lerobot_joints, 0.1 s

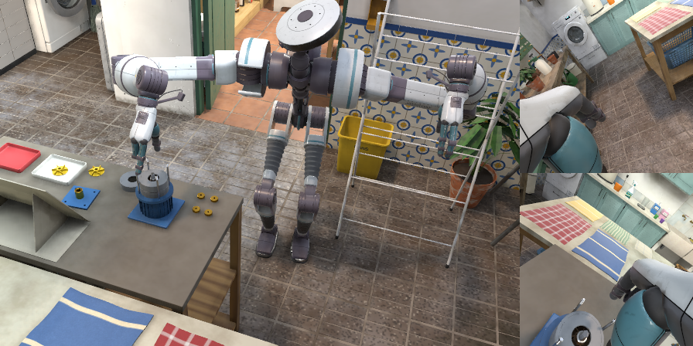R joints 121 76 -63 114 72 -85 44, 701 -425 230, 0 0 -100, 99 -13 0, 77, tips 21 -8 153, 21 124 154, 8 54 93. L joints -8 69 88 132 92 -98 21, 416 528 258, 0 0 -100, -100 0 0, 119, tips 21 14 152, 30 -130 154, 6 -130 154. Torso joints 295. Base. Camera 1956 128 1253, -77 -11 -63, -17 98 4
{"right_j1.pos": 121.4, "right_j2.pos": 75.7, "right_j3.pos": -63.3, "right_j4.pos": 114.3, "right_j5.pos": 72.3, "right_j6.pos": -84.7, "right_j7.pos": 43.5, "right_grip.pos": 65, "right_thumb_x.pos": 21.4, "right_thumb_y.pos": -8.5, "right_thumb_z.pos": 153.0, "right_index_x.pos": 21.1, "right_index_y.pos": 124.2, "right_index_z.pos": 154.4, "right_middle_x.pos": 8.4, "right_middle_y.pos": 54.4, "right_middle_z.pos": 92.8, "left_j1.pos": -8.1, "left_j2.pos": 68.6, "left_j3.pos": 88.3, "left_j4.pos": 132.0, "left_j5.pos": 92.2, "left_j6.pos": -97.7, "left_j7.pos": 20.8, "left_grip.pos": 100, "left_thumb_x.pos": 21.4, "left_thumb_y.pos": 13.6, "left_thumb_z.pos": 151.9, "left_index_x.pos": 29.9, "left_index_y.pos": -129.6, "left_index_z.pos": 153.6, "left_middle_x.pos": 5.8, "left_middle_y.pos": -130.1, "left_middle_z.pos": 154.5, "t1.pos": 295.4, "forward.pos": 0.0, "left.pos": 0.0, "turn_left.pos": 0.0}

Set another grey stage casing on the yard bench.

{"right_j1.pos": 119.5, "right_j2.pos": 75.5, "right_j3.pos": -63.9, "right_j4.pos": 115.1, "right_j5.pos": 70.4, "right_j6.pos": -83.4, "right_j7.pos": 46.0, "right_grip.pos": 64, "right_thumb_x.pos": 21.2, "right_thumb_y.pos": -8.4, "right_thumb_z.pos": 153.0, "right_index_x.pos": 21.0, "right_index_y.pos": 124.1, "right_index_z.pos": 154.5, "right_middle_x.pos": 8.5, "right_middle_y.pos": 54.4, "right_middle_z.pos": 92.3, "left_j1.pos": -8.1, "left_j2.pos": 68.6, "left_j3.pos": 88.3, "left_j4.pos": 132.0, "left_j5.pos": 92.2, "left_j6.pos": -97.6, "left_j7.pos": 20.8, "left_grip.pos": 100, "left_thumb_x.pos": 21.4, "left_thumb_y.pos": 13.5, "left_thumb_z.pos": 151.9, "left_index_x.pos": 29.9, "left_index_y.pos": -129.6, "left_index_z.pos": 153.6, "left_middle_x.pos": 5.8, "left_middle_y.pos": -130.1, "left_middle_z.pos": 154.5, "t1.pos": 295.4, "forward.pos": 0.1, "left.pos": 0.0, "turn_left.pos": 0.0}
